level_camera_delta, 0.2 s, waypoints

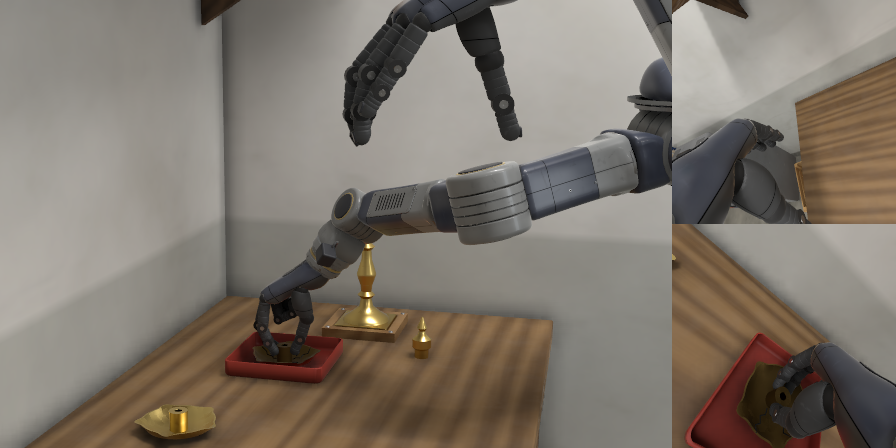R -75 497 1487, 0 100 0, -97 0 24, 15, tips 15 32 124, 24 61 125, 6 63 125, -10 43 56, -22 42 51. L 77 83 784, 0 100 0, 100 0 7, 96, tips 15 12 123, 21 -106 124, 4 -106 125, -13 -107 122, -28 -104 102. Base. Camera 528, 0 20 98, 100 -1 0

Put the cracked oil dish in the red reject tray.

R501500500499501500502t500498500i500502500m500502500r500500500l500500500 L500500500500500500500 B500500500
